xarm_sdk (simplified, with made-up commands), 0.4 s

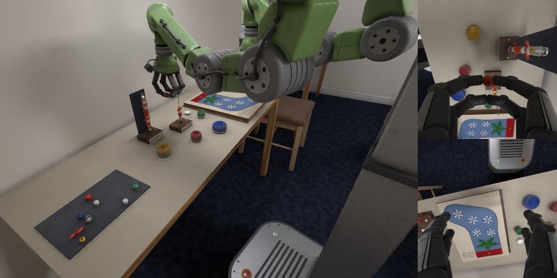R 451 -247 206, 0 0 -100, 0 100 0, 126, tips 18 -74 147, 18 74 147, -18 74 147, -18 -74 147. L 569 99 180, 0 1 -100, 99 12 0, 11, tips 18 14 131, 18 -13 130, -18 -6 130, -18 6 130. Base. Camera -62 567 495, 57 -61 -55, -74 -67 -2
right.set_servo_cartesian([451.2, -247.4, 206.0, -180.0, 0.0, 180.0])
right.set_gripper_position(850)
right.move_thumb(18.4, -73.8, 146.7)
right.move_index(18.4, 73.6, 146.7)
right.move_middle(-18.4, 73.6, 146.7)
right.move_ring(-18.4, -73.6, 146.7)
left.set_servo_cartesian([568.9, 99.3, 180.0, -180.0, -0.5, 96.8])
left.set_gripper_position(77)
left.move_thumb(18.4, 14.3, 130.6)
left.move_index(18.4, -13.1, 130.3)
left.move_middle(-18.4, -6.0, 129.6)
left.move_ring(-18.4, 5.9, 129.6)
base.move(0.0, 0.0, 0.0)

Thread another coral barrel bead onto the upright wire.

right.set_servo_cartesian([451.3, -247.9, 205.7, -180.0, 0.0, 180.0])
left.set_servo_cartesian([601.0, 25.8, 188.9, -180.0, 0.2, 99.2])
left.set_gripper_position(0)
left.move_thumb(18.4, 10.1, 128.6)
left.move_index(18.4, -6.7, 127.6)
left.move_middle(-18.4, -1.0, 126.8)
left.move_ring(-18.4, 0.9, 126.8)
